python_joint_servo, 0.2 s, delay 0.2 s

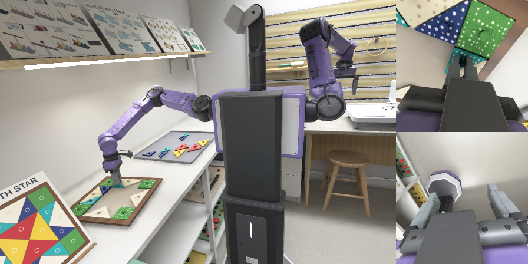R joints 162 -13 -27 98 45 -86 -4, 474 -346 323, 0 0 -100, 0 -100 0, 94. L joints 134 69 -102 93 95 -71 -29, -147 655 32, 0 0 -100, 93 36 0, 13. Torso joints 708. Base. Camera -834 -142 564, 86 41 -32, 40 -91 -11
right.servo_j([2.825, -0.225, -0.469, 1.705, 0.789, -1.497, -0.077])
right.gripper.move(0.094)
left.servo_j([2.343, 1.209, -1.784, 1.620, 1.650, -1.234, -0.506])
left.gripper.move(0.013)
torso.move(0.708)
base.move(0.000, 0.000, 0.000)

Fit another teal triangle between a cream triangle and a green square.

left.servo_j([2.342, 1.205, -1.778, 1.621, 1.645, -1.227, -0.504])
left.gripper.move(0.032)
